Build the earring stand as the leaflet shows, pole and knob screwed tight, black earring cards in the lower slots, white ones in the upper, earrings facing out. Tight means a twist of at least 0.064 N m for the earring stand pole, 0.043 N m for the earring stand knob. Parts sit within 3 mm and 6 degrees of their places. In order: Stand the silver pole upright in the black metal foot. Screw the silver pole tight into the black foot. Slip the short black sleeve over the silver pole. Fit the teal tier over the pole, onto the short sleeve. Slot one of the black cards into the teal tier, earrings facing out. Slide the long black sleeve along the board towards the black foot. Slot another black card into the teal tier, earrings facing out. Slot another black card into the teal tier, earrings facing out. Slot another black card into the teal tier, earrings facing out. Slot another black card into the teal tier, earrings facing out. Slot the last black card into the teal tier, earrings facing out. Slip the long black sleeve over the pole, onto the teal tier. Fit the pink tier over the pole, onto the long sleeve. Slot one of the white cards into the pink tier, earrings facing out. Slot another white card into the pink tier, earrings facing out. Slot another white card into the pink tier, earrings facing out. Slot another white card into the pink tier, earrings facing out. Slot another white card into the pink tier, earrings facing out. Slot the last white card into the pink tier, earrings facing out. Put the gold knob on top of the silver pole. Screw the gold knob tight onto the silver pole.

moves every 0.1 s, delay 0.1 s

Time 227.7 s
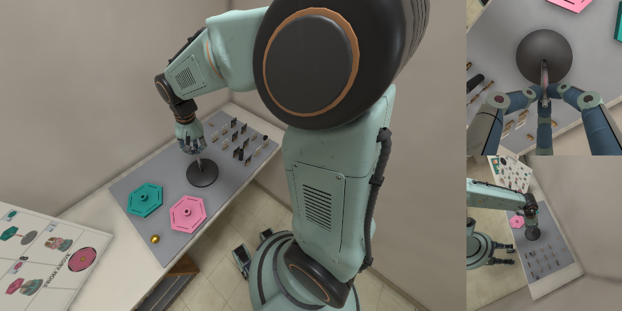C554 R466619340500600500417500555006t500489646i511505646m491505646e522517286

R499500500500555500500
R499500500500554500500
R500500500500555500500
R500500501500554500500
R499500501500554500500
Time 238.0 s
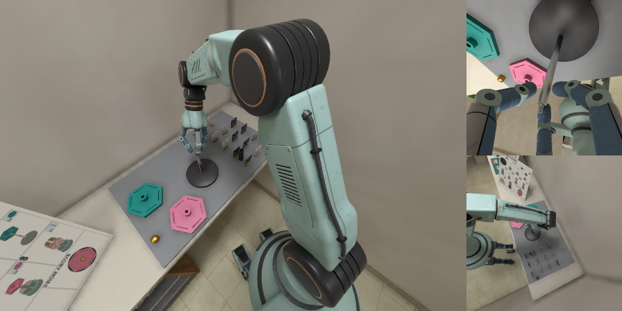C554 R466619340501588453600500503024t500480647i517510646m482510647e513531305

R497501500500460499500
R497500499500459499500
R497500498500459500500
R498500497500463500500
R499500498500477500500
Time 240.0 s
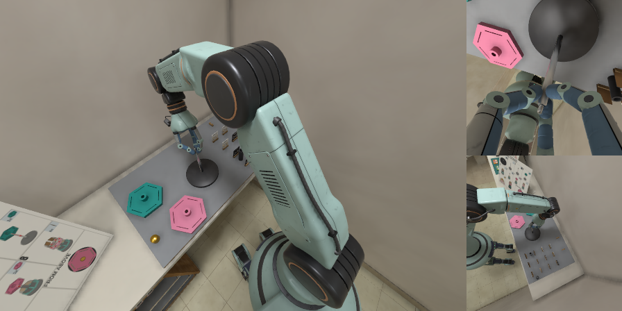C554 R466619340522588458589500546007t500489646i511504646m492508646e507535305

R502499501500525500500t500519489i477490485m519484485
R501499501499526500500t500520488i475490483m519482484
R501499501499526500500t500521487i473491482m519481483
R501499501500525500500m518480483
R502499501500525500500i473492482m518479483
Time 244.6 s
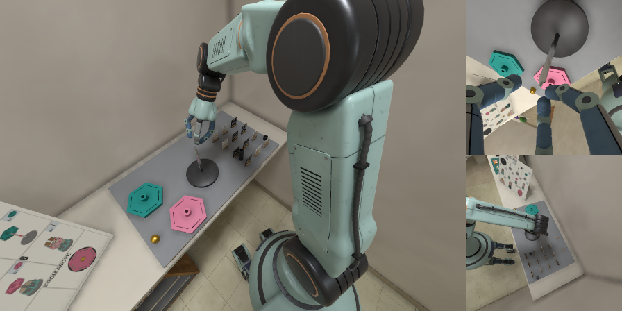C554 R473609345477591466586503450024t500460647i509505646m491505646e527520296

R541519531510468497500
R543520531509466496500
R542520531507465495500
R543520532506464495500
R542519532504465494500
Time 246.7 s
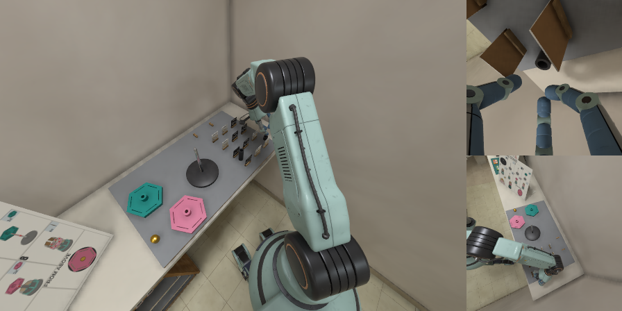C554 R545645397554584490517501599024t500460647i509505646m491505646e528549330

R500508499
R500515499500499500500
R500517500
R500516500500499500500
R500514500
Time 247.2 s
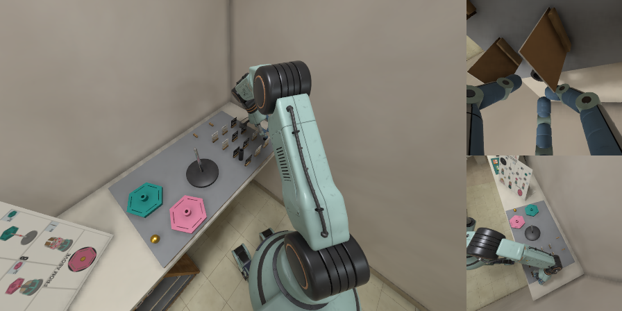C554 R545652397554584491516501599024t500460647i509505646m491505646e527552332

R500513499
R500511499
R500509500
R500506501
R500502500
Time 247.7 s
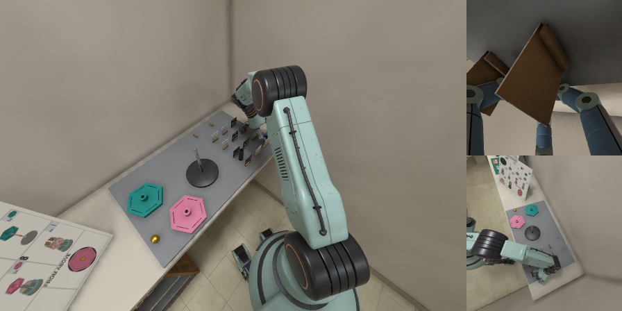C554 R545657397554584491516501599024t500460647i509505646m491505646e527555333

hold
hold
Rt500506500
Rt500503502
Rt500503502
Rt500503502
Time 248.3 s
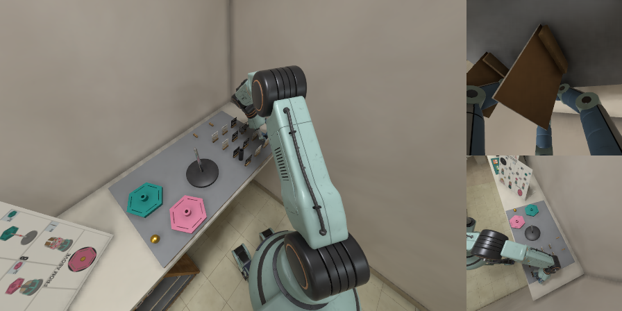C554 R545657397554584491516501599021t500464648i509505646m491505646e527555333

hold
Rt500504501
Rt500505501
Rt500505500
Rt500506500
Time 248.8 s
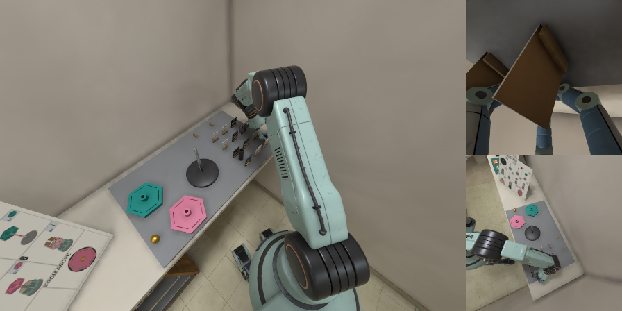C554 R545657397554584491516501599018t500469650i509505646m491505646e527555333

Rt500506500m500500501
Rt500506500
Ri500499501m501499501
Rm501497500
Ri499498500m502495498
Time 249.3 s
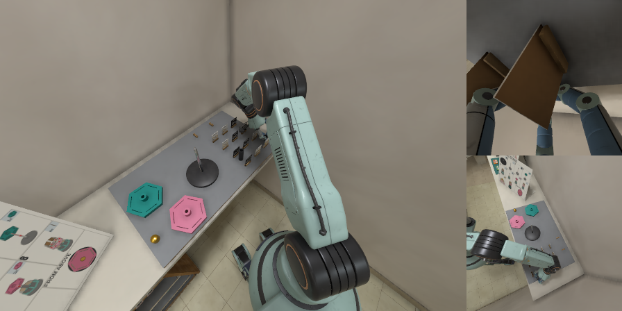C554 R545657397554584491516501599017t500472650i509506647m491507648e527555333

Ri499497499
hold
R500500500
R500495500
R500489500
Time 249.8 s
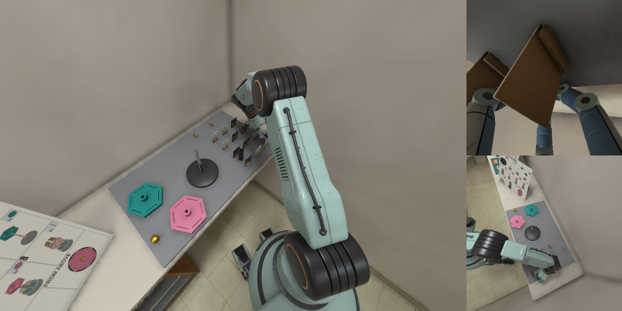C554 R545657397554584491516501599017t500471651i508505647m491505647e527554333

R500485500
R500483501
R499479500
R495474498
R484466492
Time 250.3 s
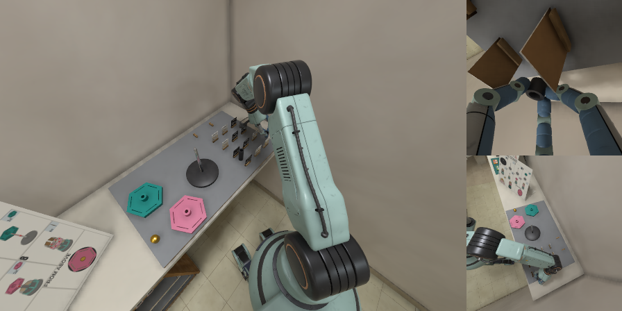C554 R544647397554584491516500599017t500471651i508505647m491505647e527549329

R472462485500501501500
R461466477
R456473471500501501500
R453476467500501501500
R452478465499501501500
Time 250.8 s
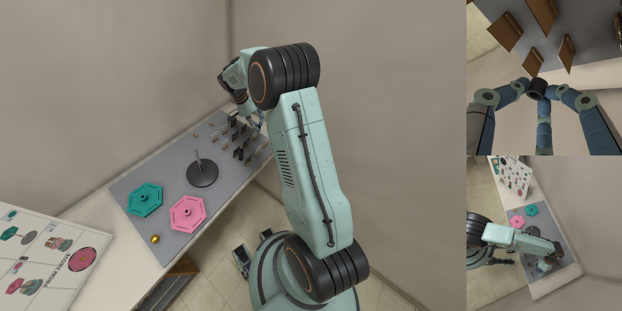C554 R526630385552585492516500599017t500471651i508505647m491505647e521537317

R452479464499501501500
R452480465
R452480466499501501500
R452479466499501502500
R453479466500501502500
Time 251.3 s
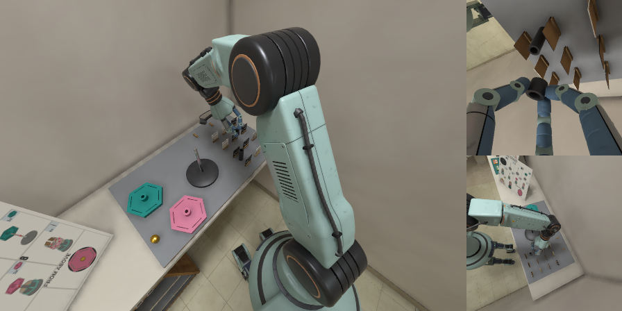C554 R499618366551586491517500599017t500471651i508505647m491505647e514531305

R452479466500502501500
R451479466499502501500
R453480467499501502500
R459484471
R467489476
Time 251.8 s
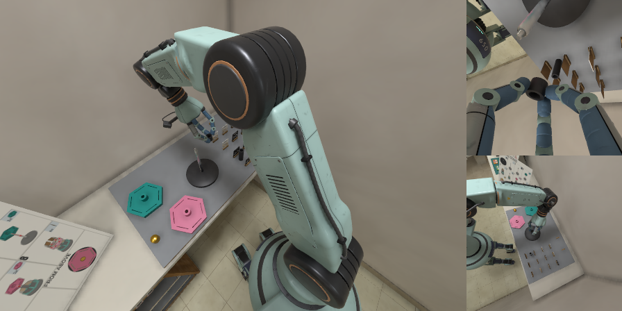C554 R474606348549587491519500598017t500471651i508505647m491505647e506530297

R480498486
R492505494
R497506498500501501500
R498504499
hold
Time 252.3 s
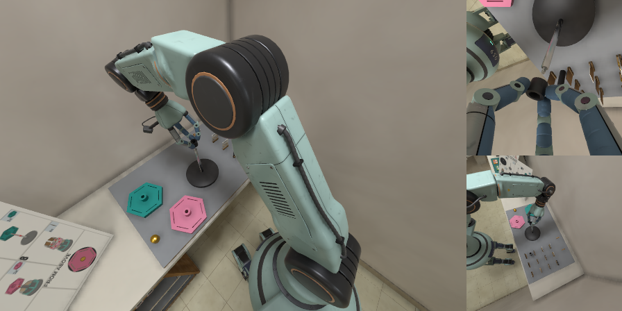C554 R466606342548587490519500598017t500471651i508505647m491505647e503531296

hold
hold
R500504501497500500500
R499509502495499500500
R499513502
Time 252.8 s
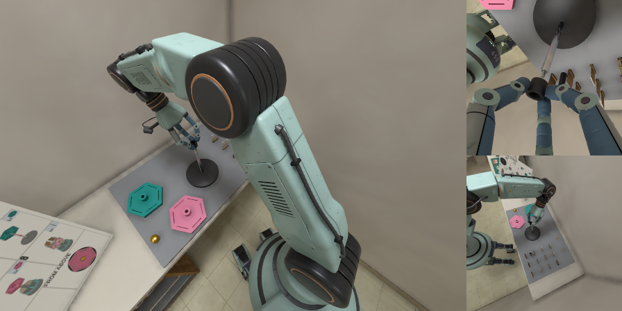C554 R466608342548587487519504598017t500471651i508505647m491505647e502533298

R500514501
R500516499
R500521500
R500531500
R500539500500500500500
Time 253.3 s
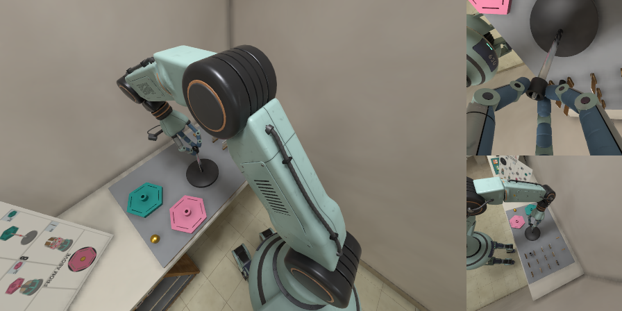C554 R466620342548587487519505598017t500471651i509505647m491505647e500536300

R500543500
R500545500
R500544500
R500542500
R500535501
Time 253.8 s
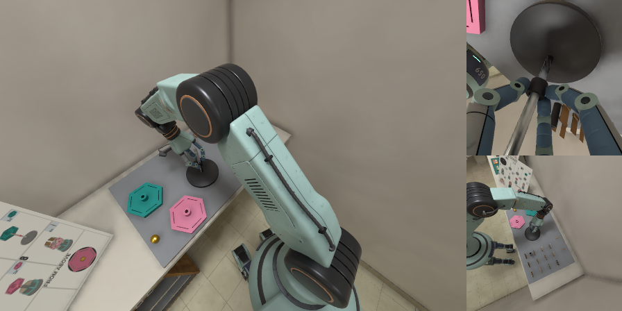C554 R466644342548586487519505598017t500471651i509505647m491505647e494544305

R500527501
R500518500
R500511500
R500504500
hold
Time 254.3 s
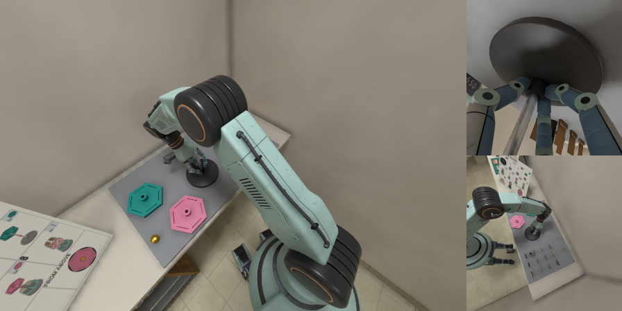C554 R466653342548587487519505598017t500471651i508505647m491505647e492548307

hold
Rt500495499i500501499m501500499
Rt500496499
hold
Rt500495499
Rt500493500i500500501
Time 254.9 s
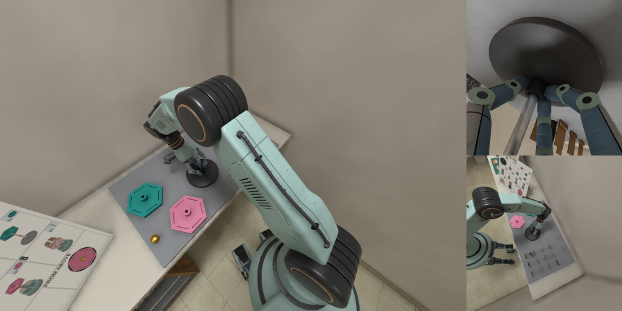C554 R466653342548587487519505598019t500467650i508505646m492505646e492548307

Rt500492500
Rt500491500
Rt500491500
Rt500491500
Rt500491499
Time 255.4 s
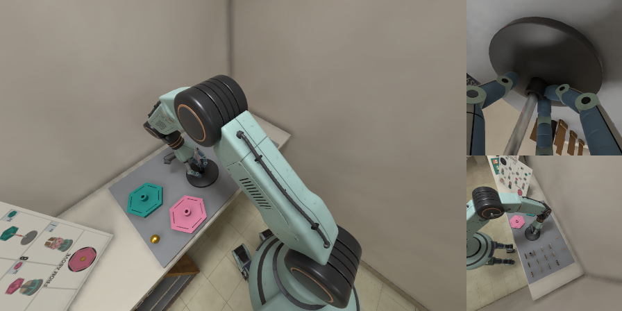C554 R466653342548587487519505598028t500453650i508505647m492505646e492548307

Rt500493499
hold
hold
R500500503
R500498506
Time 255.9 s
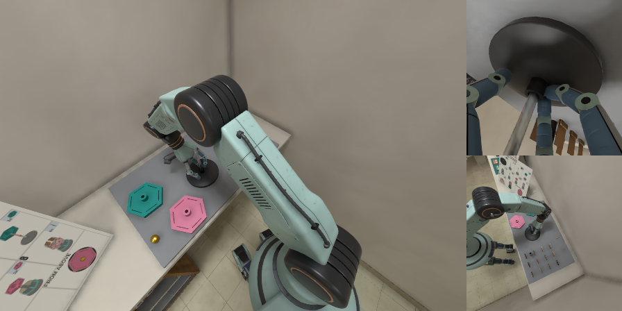C554 R466653343548587487519505598033t500446649i508505647m492505646e492549307

R496494506t500503500
R490489504t500505499
R485486502500501500500t500505499
R481486499500504500500t500504499
R474490489501512501500t500504499
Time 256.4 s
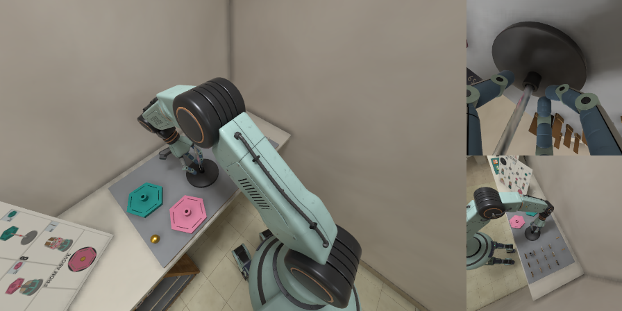C554 R460647345548587486521505598029t500452648i508505647m492505646e490550307

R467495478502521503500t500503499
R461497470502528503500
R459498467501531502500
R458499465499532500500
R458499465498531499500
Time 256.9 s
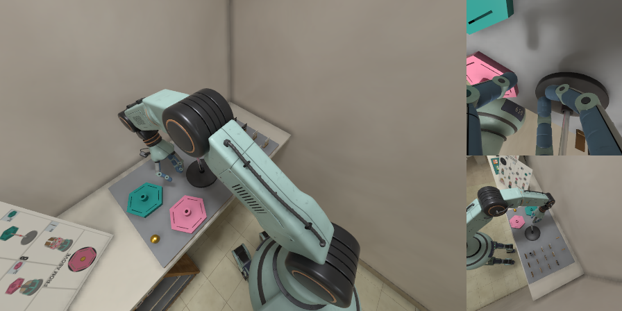C554 R439645328534589468565503576027t500455647i508505647m492505646e484555304

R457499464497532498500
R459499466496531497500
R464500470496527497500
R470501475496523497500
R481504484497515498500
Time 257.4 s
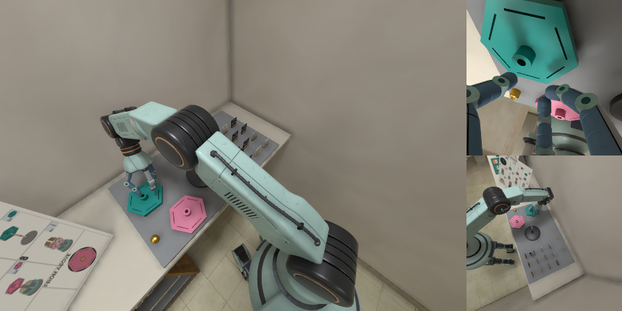C554 R418644311517585450594500533027t500455647i508505647m492505646e478561301

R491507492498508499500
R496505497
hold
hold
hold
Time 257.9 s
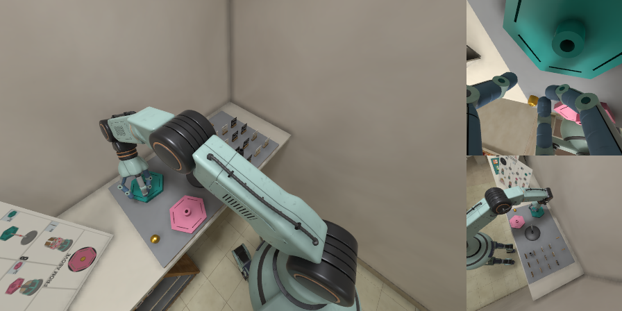C554 R415646308515584447597500526027t500455647i508505647m492505646e477563301

R499499509500506500500
R497497518500512500500
R496497527500518500500
R496498531500521500500
R497502524500516500500
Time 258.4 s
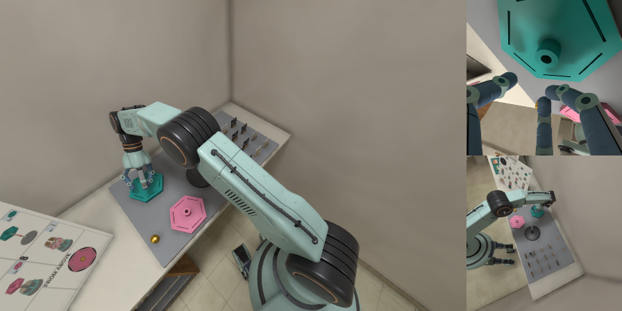C554 R413645319501584445600499501027t500455647i508505647m492505646e480564307

R498505512500509500500
R499504504
R500502501
hold
hold
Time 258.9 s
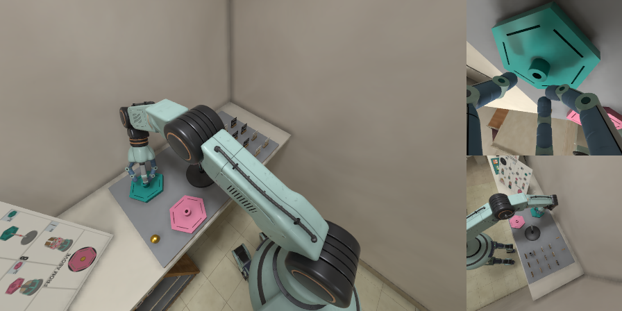C554 R413647322497584445600499493027t500455647i508505647m492505646e481565309

R500505500
R500509500
R500511500
R500511500
R500511500
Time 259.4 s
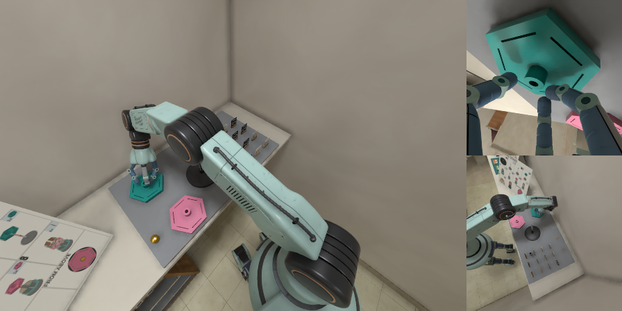C554 R413651322497584446600499494027t500455647i508505647m492505646e480567309

R500509500
R500505500
hold
hold
Rt500508500
Rt500503502
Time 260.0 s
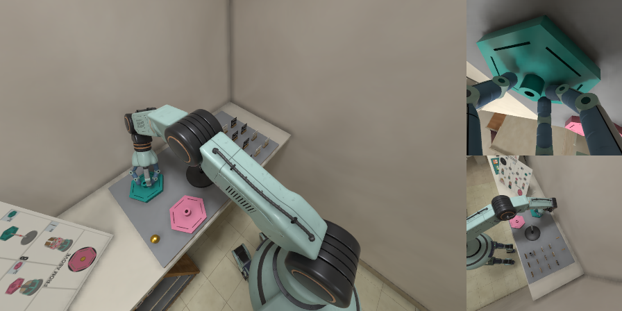C554 R413654322497584446600499494027t500456647i508505647m492505646e480569309

Rt500503502
Rt500503502
Rt500504502
Rt500504501
Rt500504501
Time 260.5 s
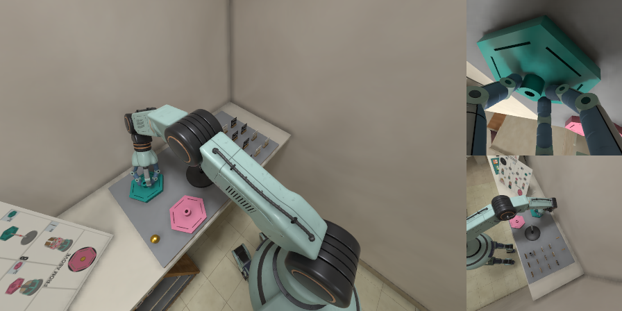C554 R413654322497584446600499494023t500461650i508505647m492505646e480569309

Rt500505501
Rt500505501
Rt500506501
Rt500507500
hold
Rm499500501
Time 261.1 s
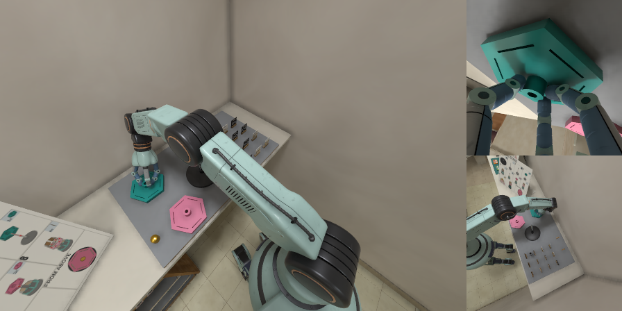C554 R412654322497584446600500493020t500466652i508505647m492506646e480568309

Rm499499501
Rm499498500
Ri501499499m500496500
R500499500i501498499m500496499
R500495500m501495499
R501488500
R505478501501497501500
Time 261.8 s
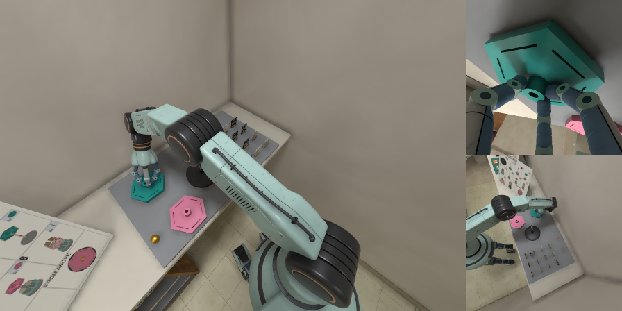C554 R413651322497584446600499493020t500467652i509505646m491505647e481567309

R512469503502493501500
R523461507503488501500
R533456509504483502500
R538454509505481502500
R539455508504481501500
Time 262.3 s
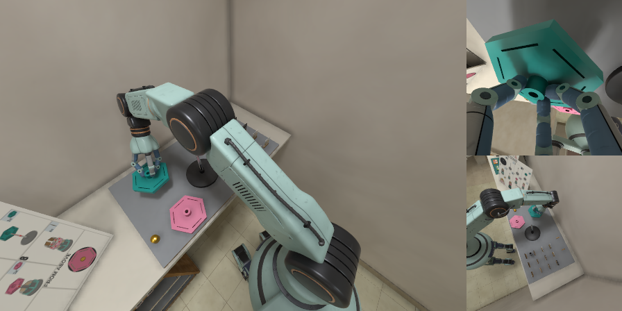C554 R426630326506587452598503518020t500466652i509504646m491504647e489551306

R536454508503481500500
R535452511503479500500
R533454515503474499500
R534457518502469498500
R539468520500468497500
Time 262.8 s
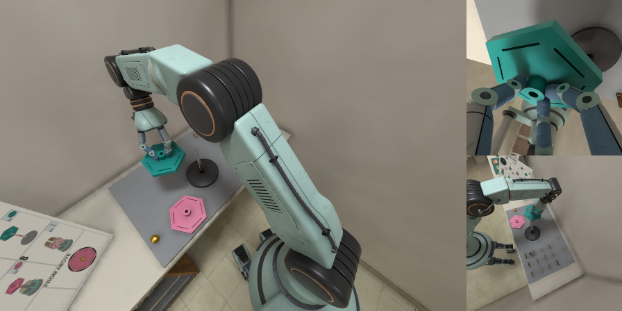C554 R446606333525590464581501559020t500466652i509504646m491504647e497539302

R545478521499470497500
R544489518498475496500
R536497513498481496500
R522504508499488498500
R510508503500495499500
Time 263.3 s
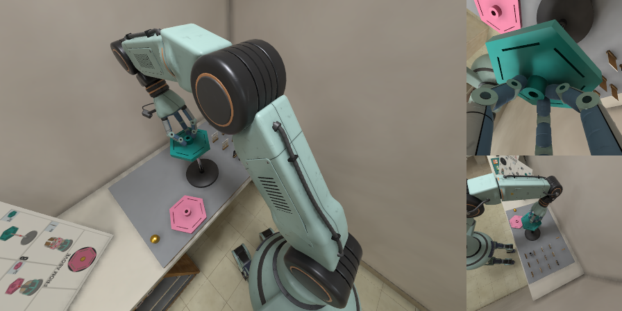C554 R466601342541588475551501586020t500466652i509504646m491504647e504533300

R503506501
R501504501
hold
hold
hold
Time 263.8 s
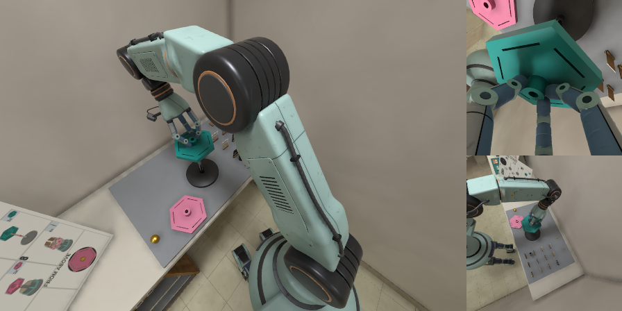C554 R467603342542587476550500587020t500466652i509504646m491504647e504533300

R500503501498498502500
R499507502497496504500
R500510502
R500512501
R500512500
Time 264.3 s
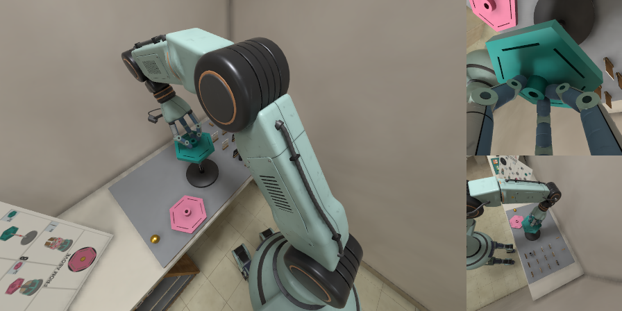C554 R467607343540588475547504588020t500466652i509504646m491504647e504533301

R500510500
R500506500
hold
hold
hold
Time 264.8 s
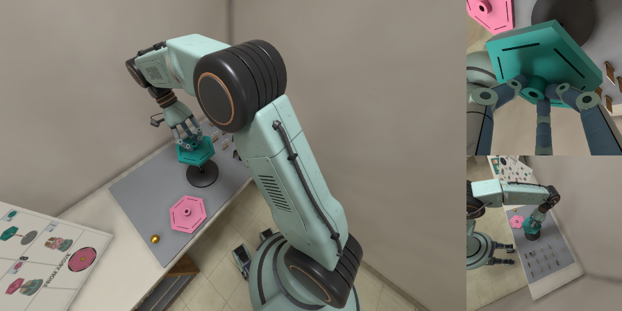C554 R467610343540588475547504588020t500466652i509504646m491504647e504534301

R500511500
R500524500
R500535500
R500542500
R500544500
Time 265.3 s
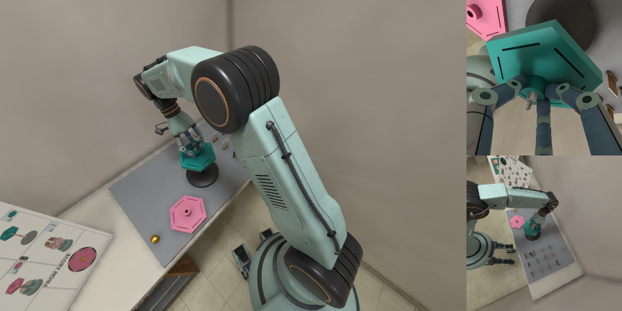C554 R467625343540588475547504588020t500466652i509504646m491504647e501537304

R500543500
R500537500
R500527500
R500518500
R500510500
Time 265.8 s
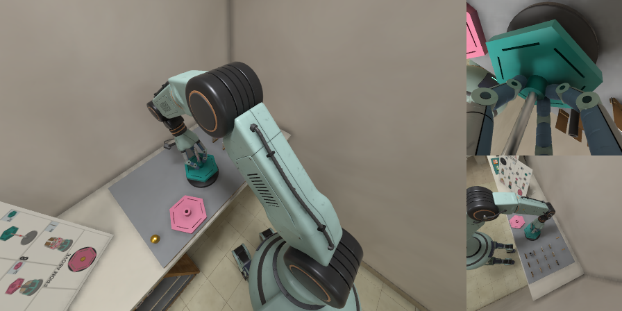C554 R467643343540588475547504588020t500466652i509504646m491504647e497544308

R500504500
hold
hold
Rt500495499i499501501m501501499
Ri498501501m501502499
Rt500496498i497501500m500503499
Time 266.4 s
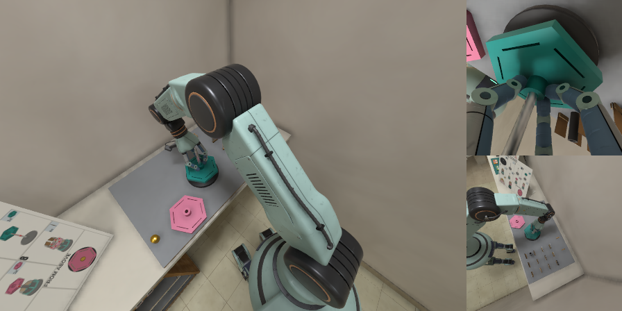C554 R467644343540588475547504588021t500465651i509505647m491505647e497544308

Rt500494499i499500500m500502499
Rt500492500m499500500
Rt500490500i501499500m500499500
Rt500491500
Rt500492499
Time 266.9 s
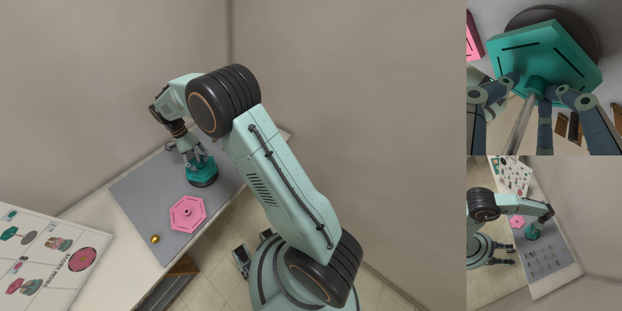C554 R467644343540588475547504588029t500454650i508505647m491506646e497544308

Rt500492499
Rm500499500
hold
hold
R501500503t500503498i512507500m488507501
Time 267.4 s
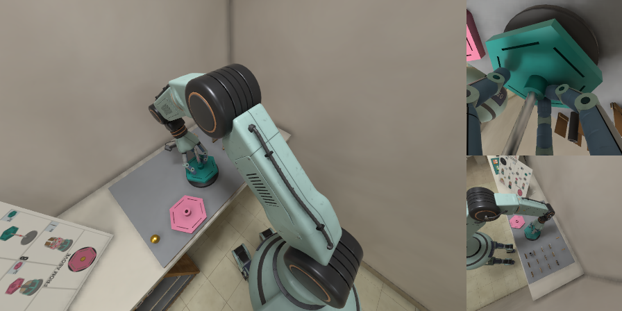C554 R467644343540588475547504588034t500445649i508505647m491505646e497544308

R502499506t500509497i514508499m486508500
R497493508t500509498i513507500
R491487509t500509499
R489485513t500512500
R493487520499498501500t500512500i501501500
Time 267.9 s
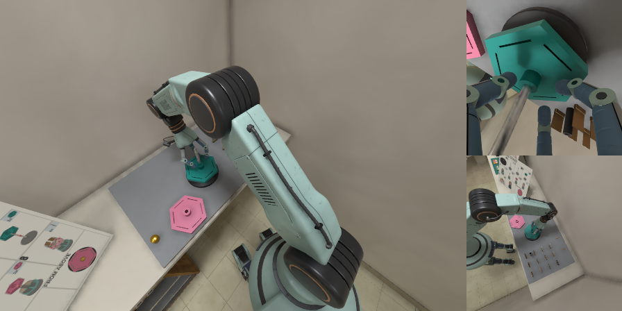C554 R464639348540588475547504588047t500457647i522512647m478513646e496546310

R507491530499493504500t500512500
R522496535499488508500t500512500
R537497524498480513500t500503499i496498498m504497499
R549497510498472517500t500504500i501500500m500500501
R556497496500465519500t500503499i497498499m504498499
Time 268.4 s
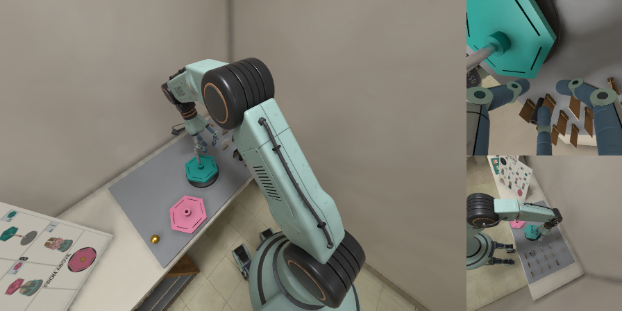C554 R478636361529594482516514598036t500470646i521512646m479512646e508539311

R562498488501460520500t500508498i493496497m507496497
R565499486503457519500t500501500i499500500m501500500
R562502487505458517500t500500501i503502501m497502501
R556506487507462514500
R548509487507467511500
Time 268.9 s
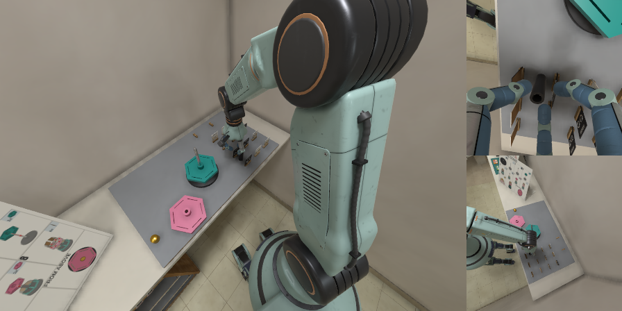C554 R511638355501600500441500581034t500474647i521512646m479512646e532518293

R532511490505478506500
R516511495503488502500
R505508498m499500500
R501503499
R500500499500500500500
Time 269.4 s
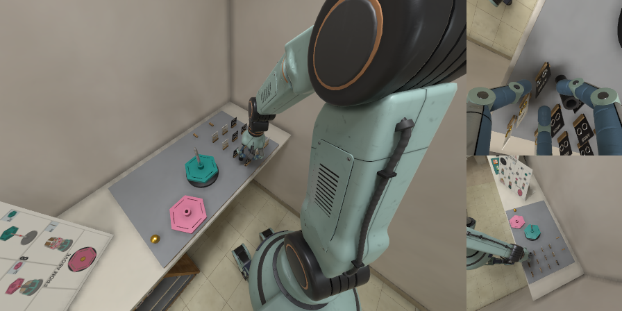C554 R520642352494600505425492566036t500474647i522513646m478513646e536516291

R500500500
hold
hold
hold
R499507500t500506500i496498500m504498500
